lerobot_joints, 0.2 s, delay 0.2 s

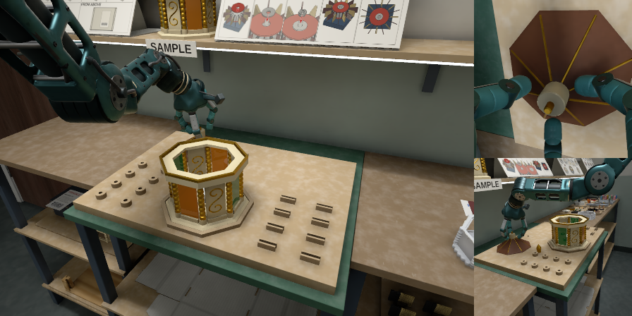R joints 5 31 62 -43 -56 -116, 642 -127 886, 24 -13 -96, -56 79 -25, 48, tips 0 -32 152, 28 16 152, -28 16 152. Torso joints 752. Base. Camera -156 -240 1242, 87 1 -49, 0 -100 -1
{"j1.pos": 5.0, "j2.pos": 30.9, "j3.pos": 62.2, "j4.pos": -42.5, "j5.pos": -55.7, "j6.pos": -115.9, "grip.pos": 32, "thumb_x.pos": 0.0, "thumb_y.pos": -32.2, "thumb_z.pos": 152.1, "index_x.pos": 27.7, "index_y.pos": 16.0, "index_z.pos": 152.1, "middle_x.pos": -27.8, "middle_y.pos": 16.1, "middle_z.pos": 152.0, "t1.pos": 752.0, "forward.pos": 0.0, "left.pos": 0.0, "turn_left.pos": 0.0}

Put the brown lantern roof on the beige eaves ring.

{"j1.pos": 5.1, "j2.pos": 30.8, "j3.pos": 62.1, "j4.pos": -42.6, "j5.pos": -55.5, "j6.pos": -115.8, "grip.pos": 23, "thumb_x.pos": 0.0, "thumb_y.pos": -23.2, "thumb_z.pos": 152.1, "index_x.pos": 20.7, "index_y.pos": 12.0, "index_z.pos": 152.1, "middle_x.pos": -20.8, "middle_y.pos": 12.1, "middle_z.pos": 152.1, "t1.pos": 752.0, "forward.pos": -0.1, "left.pos": 0.0, "turn_left.pos": 0.0}
